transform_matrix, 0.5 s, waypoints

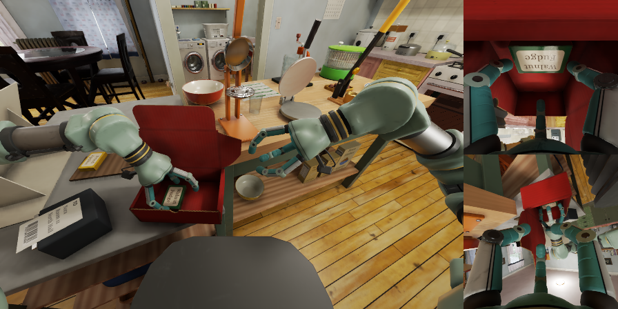R 384 -70 1021, 11 77 -62, -66 52 53, 39, tips 0 -28 147, 24 14 147, -24 14 147. L 381 161 885, -2 -39 -92, 88 43 -20, 97, tips 0 56 146, 52 -28 147, -48 -27 147. Base. Head 0 42. Camera 109 0 1284, 74 0 -67, 0 -100 0
right matrix: -0.740 -0.664 0.106 0.384 -0.358 0.523 0.774 -0.070 -0.569 0.535 -0.625 1.021; gripper: 0.039; thumb: 0.000 -0.028 0.147; index: 0.024 0.014 0.147; middle: -0.024 0.014 0.147
left matrix: -0.471 0.882 -0.017 0.381 0.816 0.429 -0.389 0.161 -0.335 -0.197 -0.921 0.885; gripper: 0.097; thumb: 0.000 0.056 0.146; index: 0.052 -0.028 0.147; middle: -0.048 -0.027 0.147
base: 0.000 0.000 0.000
head: 0.000 0.734

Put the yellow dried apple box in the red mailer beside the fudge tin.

right matrix: -0.742 -0.662 0.102 0.384 -0.362 0.524 0.771 -0.069 -0.564 0.535 -0.629 1.021; gripper: 0.040
left matrix: -0.479 0.878 -0.014 0.367 0.810 0.435 -0.394 0.170 -0.339 -0.200 -0.919 0.954; gripper: 0.096; index: 0.049 -0.028 0.147; middle: -0.047 -0.027 0.147
base: 0.001 0.000 0.001
head: 0.011 0.731
